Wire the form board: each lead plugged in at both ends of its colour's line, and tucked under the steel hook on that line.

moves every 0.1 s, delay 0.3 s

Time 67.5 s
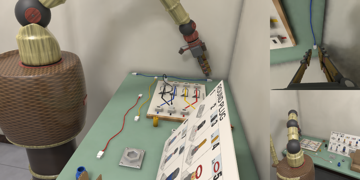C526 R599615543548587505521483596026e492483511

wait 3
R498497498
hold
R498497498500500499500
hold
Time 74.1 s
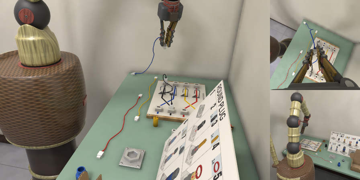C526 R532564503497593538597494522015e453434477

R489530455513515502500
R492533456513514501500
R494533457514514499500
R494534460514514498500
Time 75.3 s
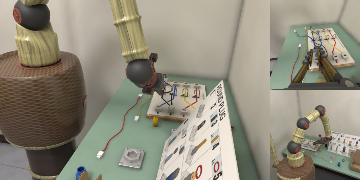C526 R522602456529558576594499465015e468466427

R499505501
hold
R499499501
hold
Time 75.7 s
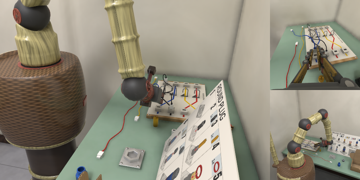C526 R523610454533555577592499461015e471474422

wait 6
R500499502
hold
R500499502
hold
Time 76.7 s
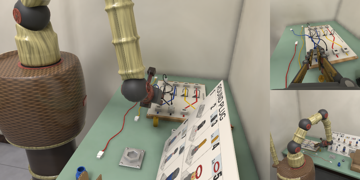C526 R523611454533555577592499461015e471474422

hold
R499498501
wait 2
R498503499
R498507497
R498509497
R499507499
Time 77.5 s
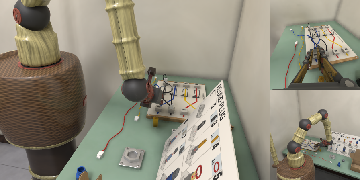C526 R523611454533555577592499461015e471474422

R499505502
R500502503
R500501503
R500501502
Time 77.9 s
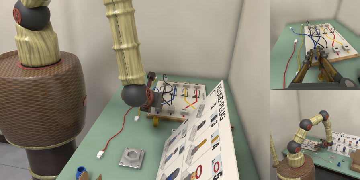C526 R523615453533555577592499461015e472478421

R499501502
R499501502
hold
R499500502
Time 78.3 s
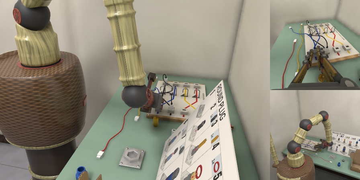C526 R523616454533555577592499461015e473479421

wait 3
R500500501
R501500501
R501500501500502501500
R501500501501503503500
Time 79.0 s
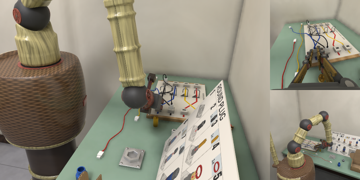C526 R523616454533555577592499461015e473479421

R500500501501503503500
R499500501501502502500
R497500502500501501500
R496499502499499500500
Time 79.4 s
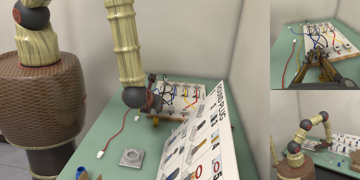C526 R523617454533555577591503459015e473480421

R496500503498497497500
R496500503497495494500
R497500503498495494500
R498501502
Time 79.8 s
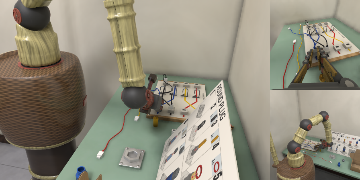C526 R523617454534555576591502458015e473480421

R500502502500500501500
R500502502501502504500
hold
R500501502500501502500
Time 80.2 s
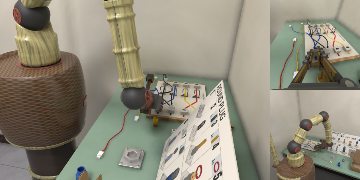C526 R523617454534554577593495462015e473480420

hold
hold
R499502502496500501500
R499503502492500502500
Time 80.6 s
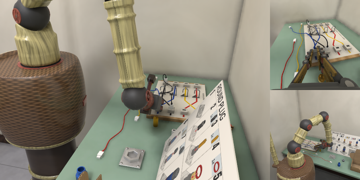C526 R523617454534554577592499461015e473480420

R498504501489500503500
R498504501487500503500
R498505500486500503500
R499505501487500503500
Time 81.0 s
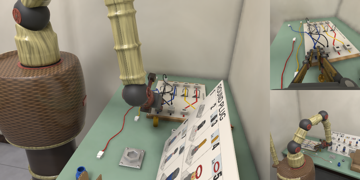C526 R523618454533559574592498461015e473478422

R499508502491500503500
R499510502
R498511502500500501500
R498512502502501500500
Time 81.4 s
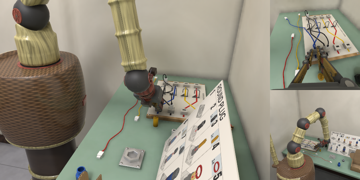C526 R523618454531571564592494461015e472471429

R498512502501501500500
hold
hold
R499504502498500501517
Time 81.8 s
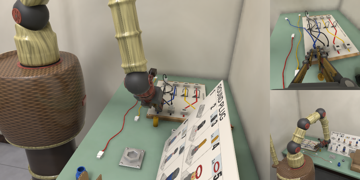C526 R523618454531568566592495461015e473472428

R499500501500500500500
R499499501
hold
hold
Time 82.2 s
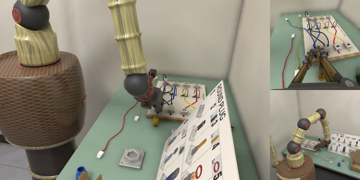C526 R523618454531567567592496461015e473473427

hold
hold
hold
hold
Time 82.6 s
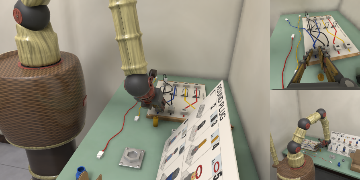C526 R523618454531567567592496461031e473473427

hold
R498496499
R498492498499499499500
R497486496499498498500
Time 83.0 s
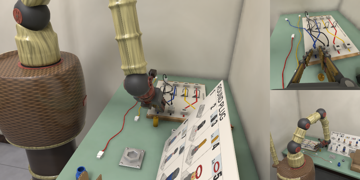C526 R523618454531567567592496461031e472473427

R496482494498497498500
R494478495497495496500
R494476498496492495500
R494477504496489493500
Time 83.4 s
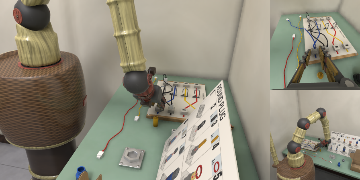C526 R522615453531568567593494463032e471471427

R497479507495488491500
R497482512494486490500
R497483515493485490500
R496484516493484490500
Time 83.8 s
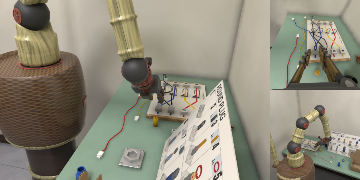C526 R520606452529569566595484475032e466463429

R497484515493484490500
R497484515494484489500
R497484516494484489500
R496486517494484490500
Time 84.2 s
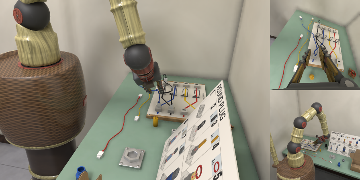C526 R519600458526571565595469497032e463457436

R497489517494484490500
R496492518495484490500
R496495519495484490500
R496498521495484490500
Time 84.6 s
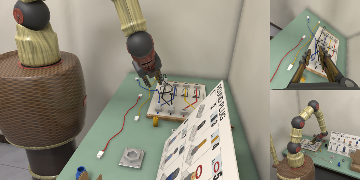C526 R518594464522574564587456522032e460451443

R496499521495484490500
R496500521495483490500
R495500521495483490500
R495500521495483490500
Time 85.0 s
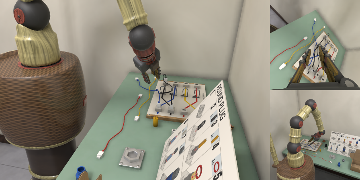C526 R517593472518576563572447544032e459449449

R496499520496484490500
R496500521496483490500
R496501521496483490500
R496500520496483490500
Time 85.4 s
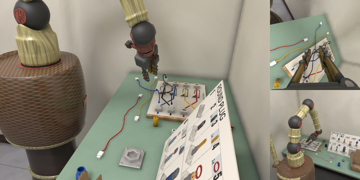C526 R516594481514578561551442563032e458448455

R495499520497483491500
R495500520497483491500
R496500520497483490500
R496500521497483491500
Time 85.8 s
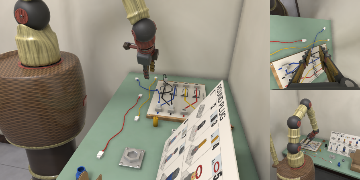C526 R514594489510580559526440576032e458448460

R495500521498482491500
R496500520498482491500
R496500519498482491500
R496499520498483491500
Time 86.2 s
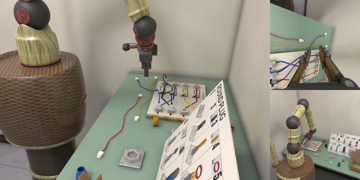C526 R513595498506582558499442582032e458448466

R496499520498483491500
R495500520498482491500
R495500520498482491500
R496500520499482492500
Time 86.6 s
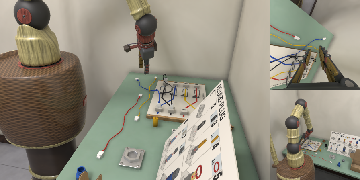C526 R512596507502583556471447580032e457448471

R497499519499482492500
R496500519499482492500
R495500520499482491500
R495500519500482492500
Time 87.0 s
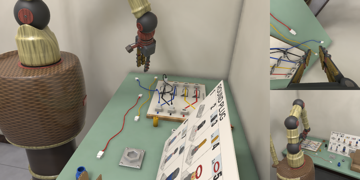C526 R510596516498584554445454570032e457448477

R496501518500482492500
R496503517500482492500
R497505516500482492500
R496506515500482493500
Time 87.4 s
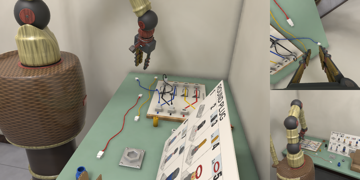C526 R508597525494586551422464551032e457450483

R497508514501481493500
R497509512501481492500
R496510512501482492500
R496509512501482493500
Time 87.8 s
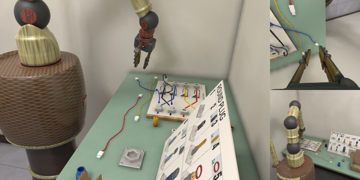C526 R508600531490587549409472532032e458452486

R497509512501482493500
R497510512501481493500
R497511512502482493500
R497511511502484494500
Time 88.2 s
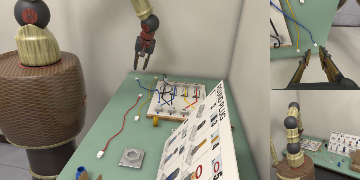C526 R507604536486587547402481506032e460456490

R497511508501486494500
R497511506501489496500
R498510504501492497500
R499507502501496498500
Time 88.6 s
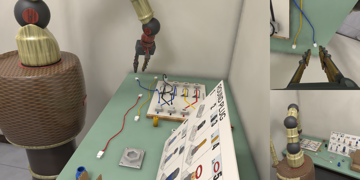C526 R506610541483588545402490481032e463460494

R499504501
R498501499500500500500
hold
hold
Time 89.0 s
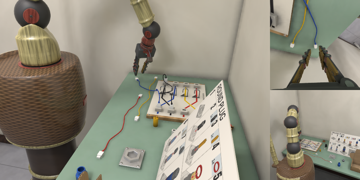C526 R506614543482588544404494471032e465464496

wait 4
R499499498
hold
hold
hold
R497502501502499500500
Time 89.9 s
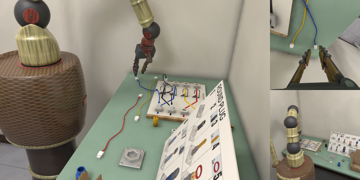C526 R505615543482588544404494472032e465465496

R496507503503499500500
R494513505504499501500
R495516506505498501500
R495516504
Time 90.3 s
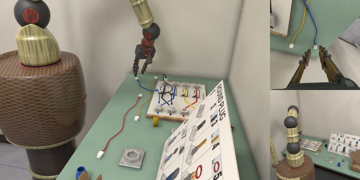C526 R505616543481587545405494471032e465465496

R498513502502500500500
R498507500
R498504500
hold
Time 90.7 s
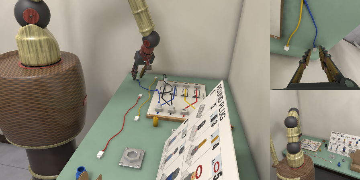C526 R504622546479585548405494469032e469472497

R499501500
hold
hold
R498500500500500500468
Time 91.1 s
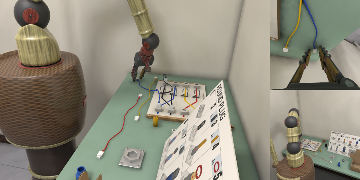C526 R503624546479585549405495469032e470473497

R498499500
hold
R498499500
hold
hold
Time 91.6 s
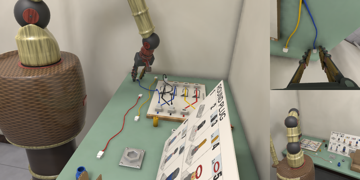C526 R503624546479585548405494469031e470473498

hold
hold
hold
R499497499
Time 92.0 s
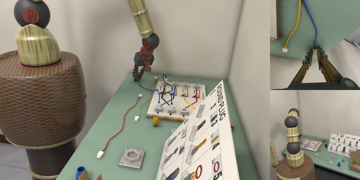C526 R503624546479585549405494469015e470473498

R500494498500501499500
R500491497499503499500
R500489496498505499500
R500487496497507500500
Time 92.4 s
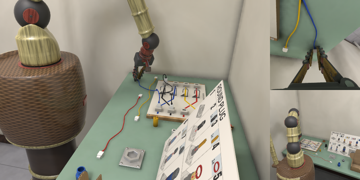C526 R503624546479585549405494469015e470473498

R500486496496510500500
R501486496494513499500
R500486495493516499500
R501485496492517499500
